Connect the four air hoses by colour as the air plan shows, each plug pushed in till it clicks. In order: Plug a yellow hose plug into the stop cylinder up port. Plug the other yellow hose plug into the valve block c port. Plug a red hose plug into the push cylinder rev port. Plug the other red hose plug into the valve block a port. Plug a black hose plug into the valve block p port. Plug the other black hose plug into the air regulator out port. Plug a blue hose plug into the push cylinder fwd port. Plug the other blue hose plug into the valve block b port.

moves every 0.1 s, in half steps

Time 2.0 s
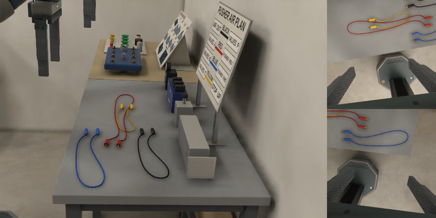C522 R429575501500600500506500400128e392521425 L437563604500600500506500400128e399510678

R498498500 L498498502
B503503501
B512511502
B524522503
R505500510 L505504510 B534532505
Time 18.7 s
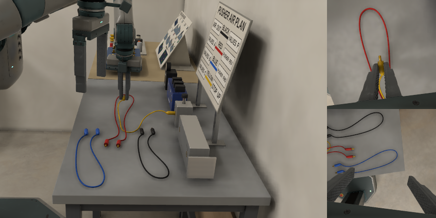C522 R459581492500600500479500402128e402541436 L470636613502599512599499488013e448526675

L536442507500574500500e489490526
L546456508500576500500e495502522
L552468508500576500500
L558480510500578500500
L558490508500578500500
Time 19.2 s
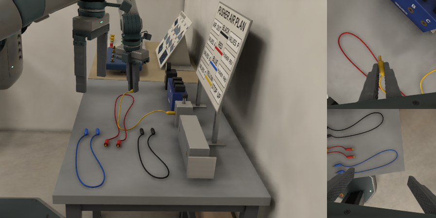C522 R459581492500600500479500402128e402541436 L480628614507599509580500440013e447526681

L560498510500578500500
L560504510500578498500
L562508510500578498500e510536512
L562514508500578498500
L566518507500578498500
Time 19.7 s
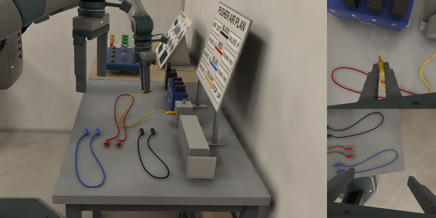C522 R459581492500600500479500402128e402541436 L493630616511599504539500408013e448533684

L568526507500574498500
L570534509500556498500
L566538509500534498500
L548530506
hold
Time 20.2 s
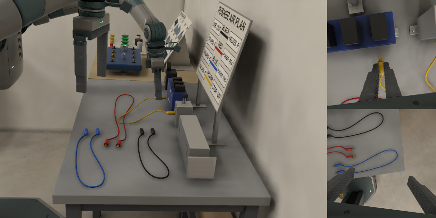C522 R459581492500600500479500402128e402541436 L505636617512599501510499400013e451542684

hold
hold
L498498502500500500500
hold
hold
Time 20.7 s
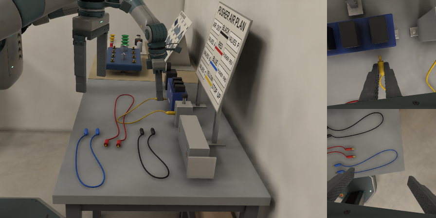C522 R459581492500600500479500402128e402541436 L506637617512599501509500400013e452543684

L508498494
L518498489
L524498489
L524498495
L522498501
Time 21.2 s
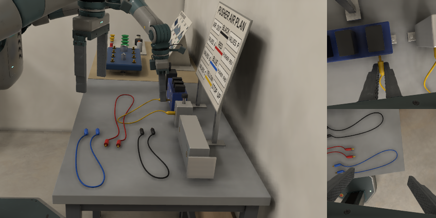C522 R459581492500600500479500402128e402541436 L510637615512599501509500400013e453544681

L518498503
hold
L506498502502500498500
hold
hold
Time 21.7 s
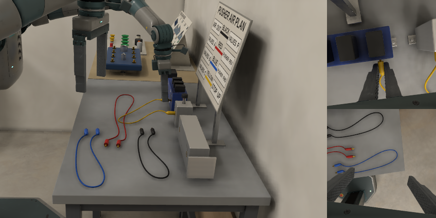C522 R459581492500600500479500402128e402541436 L511637616511599502509500400013e454545680

hold
L508498504
L516498503
L524498503
L528498505e505506484
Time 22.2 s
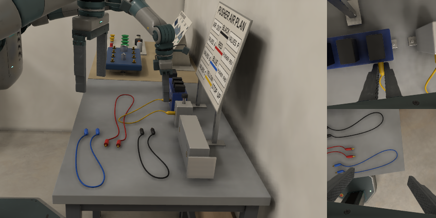C522 R458581492500600500479500402128e402541436 L512637616511599502509501400013e454546679

Le505504486
L522498505
hold
hold
hold
R509524528500518498460 L506498502
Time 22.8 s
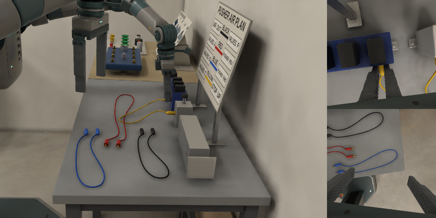C522 R458581492500600500479500402128e402541436 L514637616510599502509501400013e454546678

R520548551498538496460 L502498502498500496515
R531572575498558496460 L500498502
R533582587498570494460e559480534 L498492502
R531584589498576494460e566476542 L482464507
R529584587496580492481 L463430517500498498500
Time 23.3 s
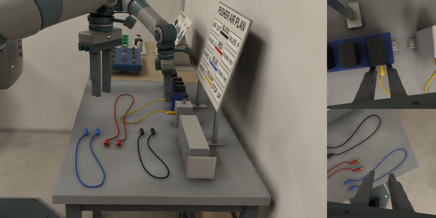C522 R464594505502600497446499416031e411538441 L514636616511599501509500400028e454545679

R527582583496580492500 L434402543500496500500
R525582581496582492500 L415392573500492502500e445422586
R525588579496582494500 L404398602500490504500e432426607
R525594575496582496500 L398408620500488506500e420436619
R525604571494580496500 L397420632500488506500e413452625
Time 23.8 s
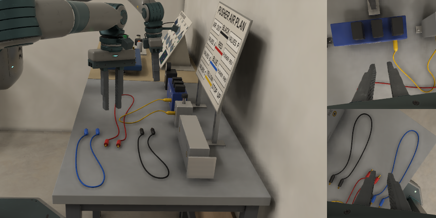C522 R470611520503600492410499456029e426535452 L499617629511599501514500401028e443531696

R523610567494578496500 L397430638498486508500e405464628
R518608557496562496500 L395440642498486508500
R512596546498544496500 L393446644498486508500
R507566528500524498500 L389454644500486508500
R503536514500512498500 L389458644500486508500e378506617
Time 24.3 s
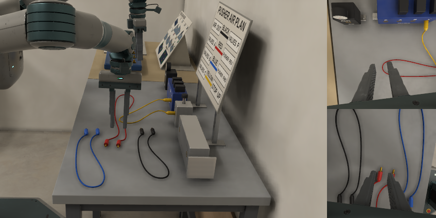C522 R473631531500599487400499495029e441539464 L479605656507600501522499403028e422526722

L389464644500486508500e372516611
L390466646498486508500e366526605
R498498500 L390470646498486508500e364540599
L392470648500486508500e361550591
L391472646500488508500e363560581
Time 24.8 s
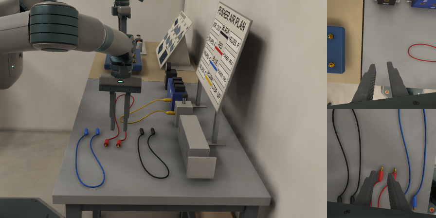C522 R474632532500599488400500497029e442540465 L460599682504600500531499405028e394531743

L393472642500488508500e367568571
L405476624500490506500e382566557
L422480601500492506500
L448486566
L471492535
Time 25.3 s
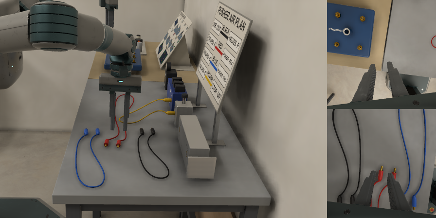C522 R473632532500599488400500497029e442540465 L441594707501600499538499407028e371543754

hold
hold
hold
hold
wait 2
R500500496 L498498496
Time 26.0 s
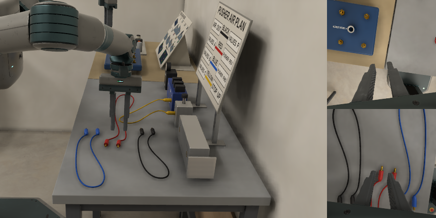C522 R474632532500599488400500497029e442540465 L440594709500600500538500407028e370544755

R500500494
hold
L498496496
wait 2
L498498498
hold
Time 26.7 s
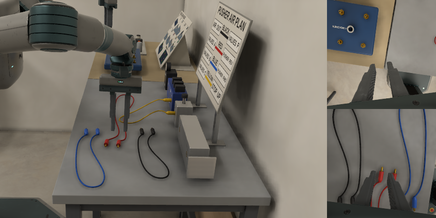C522 R474632531500599488400500497029e442540465 L440594709500600500538500407028e371544754

R498512504e508500510
R497540514502502500500e519512517
R497566520502504500500
R495578518
R496568512
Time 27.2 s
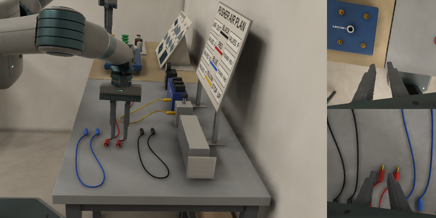C522 R474642534500599488400500498029e445543467 L440594709500600500538500407028e371544754

R496542506
hold
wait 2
R498500498
hold
hold
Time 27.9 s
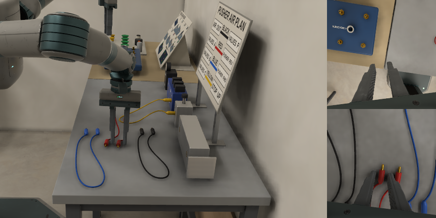C522 R473646535500599488400500499029e447546468 L440594709500600500538500407028e371544754

hold
R498502498500502500500
R500508498
R500512498
R500514498
R498514498
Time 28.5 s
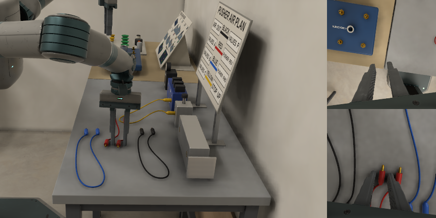C522 R474647534500599488400500499028e447547469 L440594709500600500538500407028e371544754

R498498498
hold
hold
hold
hold
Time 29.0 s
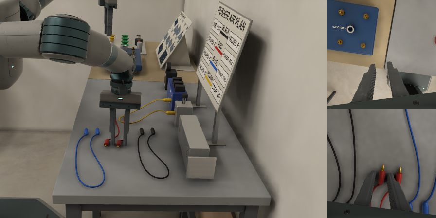C522 R474647534500599488400500499029e447547468 L440594709500600500538500407028e371544754

hold
R498498500498498500500
R498496500498496500472
hold
hold
hold
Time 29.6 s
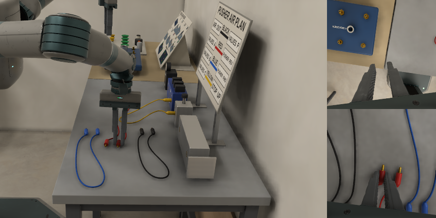C522 R473647535500599487400500498013e447547469 L440594709500600500538500407028e371544754

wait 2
R504466494500490500500
R510436488500478500500
R521412477500458498500
R529412467500440500500e463462469
R540428454500428500500e461474463
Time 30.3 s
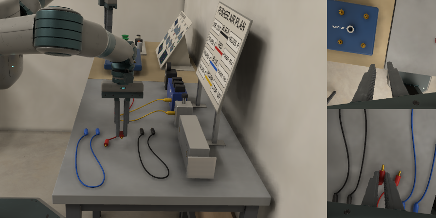C522 R476636532503599488402500480013e443542465 L440594709500600500538500407028e371544754

R548446446500422500500e463488463
R554464440500422500500e465502461
R558476438500420498500e467508463
R558488438500420498500
R558494438498420498500
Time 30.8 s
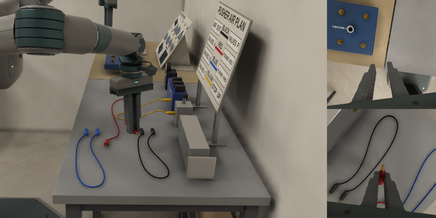C522 R487629521508599491426500433013e436541458 L440594709500600500538500407028e371544754

R558500438498420498500
R560504438498420498500
R564508440500420498500
R568510441500420498500
R576518447500420498500e506520500
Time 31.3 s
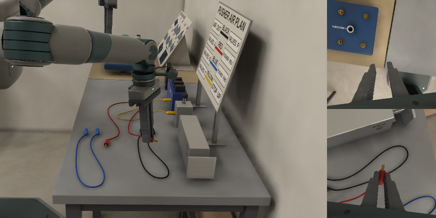C522 R499630510512599497471501404013e432546452 L440594709500600500538500407028e371544754

R580526453500422498500
R581536467500440498500
R575542481498462498500
R554532492
hold
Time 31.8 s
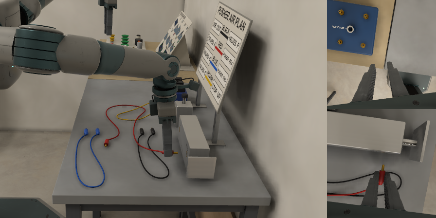C522 R513636504512599502507501400013e437551456 L440594709500600500538500407028e371544754

hold
hold
R498498500
hold
hold
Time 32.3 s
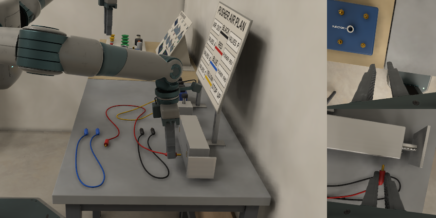C522 R516637503513599501509500400013e437551457 L440594709500600500538500407028e370544755

hold
R508498508
R517498513
R523498513
R524498509
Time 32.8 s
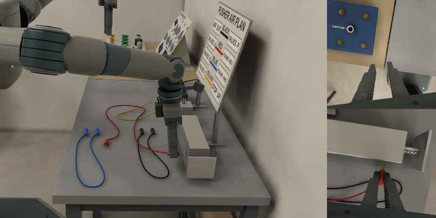C522 R518637505513599501509500400013e440551459 L440594709500600500538500407028e370544754

R526498505
R528498503
R530498501
R534498503
hold
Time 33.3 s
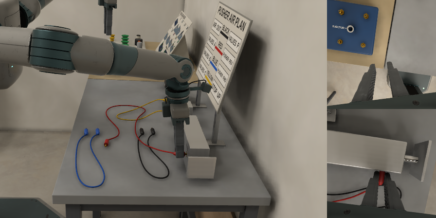C522 R522637506511599501509500400013e443552462 L440593709500600500538500407028e371544754

R524498501
hold
hold
hold
hold
R506498500
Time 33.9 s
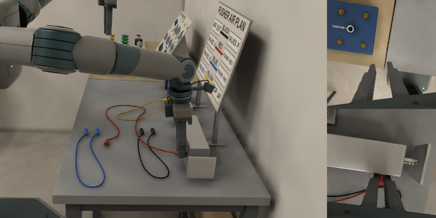C522 R524637506511599501509500400013e444552464 L440594709500600500538500407028e371544754

R502498500502500496515
R500498500
hold
hold
R492494500500500498500
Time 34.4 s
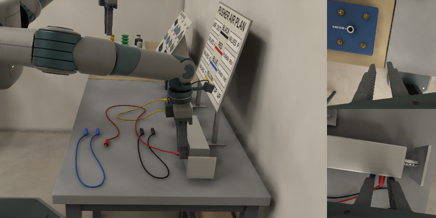C522 R524637506512599502509501400028e444552463 L440594709500600500538500407028e371544755

R478470501500506498500
R458446504500514498500e477466483
R434436512500534500500
R417444521500554500500
R407464530500570502500
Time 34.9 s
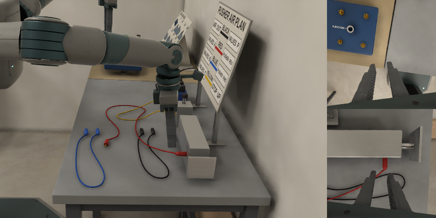C522 R514628508513599499490500401028e439547459 L440594709500600500538500407028e370544755

R407482534500578502500
R409494535500580502500
R413502537500580502500e494482500
R413506537500580502500e498482504
R415508537502580502500e502482510
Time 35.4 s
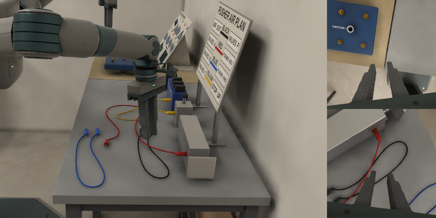C522 R497628515511599492440500420028e435543457 L440594709500600500538500407028e371544754

R415508537502580502500
R415510537502580502500
R413510537500580502500
R411510539500580500500
R408510544500580500500e513486516
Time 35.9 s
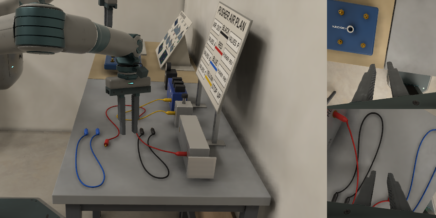C522 R480630523505599488407500462028e436540459 L440594709500600500538500407028e371544754

R404510546502578500500e513486518
R406510544502564502500e513488518
R413510539502548502500e513492518
R437508528502528502500
hold
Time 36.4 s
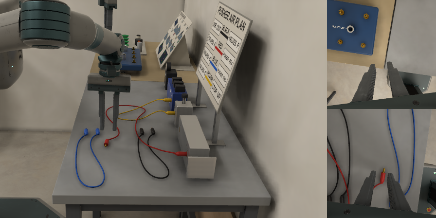C522 R465632530501599488400501498028e438538462 L440594709500600500538500407028e371544754

hold
hold
hold
hold
R498532510500502500500
R499562520
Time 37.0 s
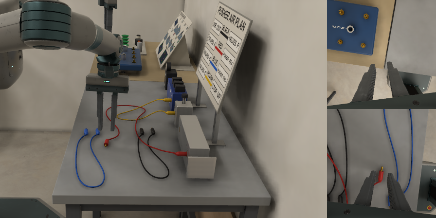C522 R464634531500599489400500499028e439538462 L440594709500600500538500407028e371544754

R497584522498502500500
R499580518498502500500
R498556508
R498530504
hold
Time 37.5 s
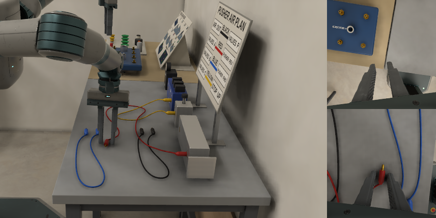C522 R464646534500599487400500500028e445545467 L440594709500600500538500407028e371544754

R498502498502500498472
hold
hold
R498500498500500500500
hold
hold
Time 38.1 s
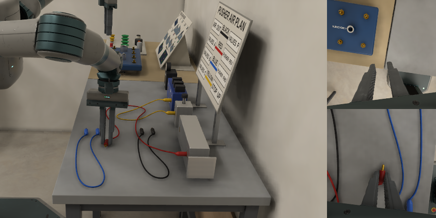C522 R464647534500599488400500500013e445546467 L440594709500600500538500407028e371544754

hold
R502464512500494500500e502474512
R507430530500484500500e505452526
R518402563500468500500e518436551
R528396595500452500500e533434579
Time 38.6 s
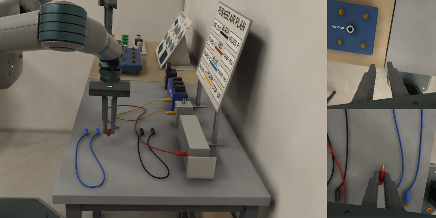C522 R465637540501599488400500491013e446540469 L440594709500600500538500407028e371544754

R537418627500440500500e552446608
R546444646500432500500e563464630
R548472658500428500500e567482640
R548490662502424500500e566502646
R546498664502422500500e559514642
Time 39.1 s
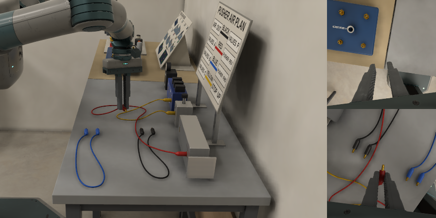C522 R474628569506599489415499447013e457533494 L440594709500600500538500407028e371544754

R546500662502420500500e551520638
R546500662502420498500e543524636
R546500662504420498500e535526635
R546502664504422498500e529534635
R548502664502422498500e521536637
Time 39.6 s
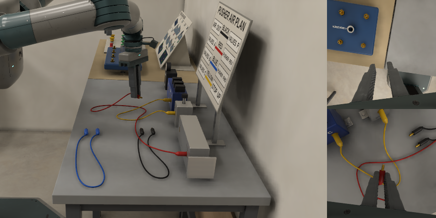C522 R483628601510599494455499411013e465537521 L440594709500600500538500407028e371544754

R550504664502424498500e515542642
R554506664502426498500e509548642
R566516656502430498500e503558638
R577530639502438498500e499570634
R582542599502454498500e496570604
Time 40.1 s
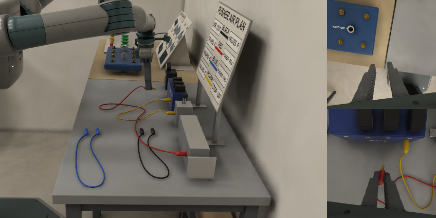C522 R495631632511599499501499400013e467546549 L440594709500600500538500407028e371544754

R576546559
R555534524502488496500
hold
hold
hold
